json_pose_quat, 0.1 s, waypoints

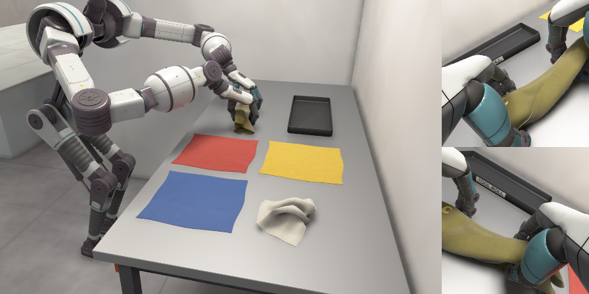R 797 -107 882, 6 16 -99, 99 15 8, 23, tips 21 37 153, 30 79 155, 6 80 154. L 775 34 883, 5 -16 -99, -99 9 -7, 68, tips 21 -11 153, 30 -100 155, 6 -100 155. Base. Camera 1040 -1446 1435, -22 87 -44, 97 24 0
{"right": {"position": [0.797, -0.107, 0.882], "rotation": [0.030, -0.647, -0.758, -0.081], "gripper": 0.023, "thumb": [0.021, 0.037, 0.153], "index": [0.030, 0.079, 0.155], "middle": [0.006, 0.080, 0.154]}, "left": {"position": [0.775, 0.034, 0.883], "rotation": [0.036, 0.669, -0.739, 0.078], "gripper": 0.068, "thumb": [0.021, -0.011, 0.153], "index": [0.030, -0.100, 0.155], "middle": [0.006, -0.100, 0.155]}, "base": [0.000, 0.000, 0.000]}

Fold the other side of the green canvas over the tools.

{"right": {"rotation": [0.029, -0.647, -0.758, -0.081], "gripper": 0.021, "thumb": [0.021, 0.038, 0.153], "middle": [0.006, 0.078, 0.154]}, "left": {"position": [0.772, 0.035, 0.881], "rotation": [0.033, 0.669, -0.738, 0.082], "gripper": 0.078, "thumb": [0.021, -0.005, 0.153], "index": [0.030, -0.104, 0.155], "middle": [0.006, -0.104, 0.155]}, "base": [0.000, 0.001, 0.000]}
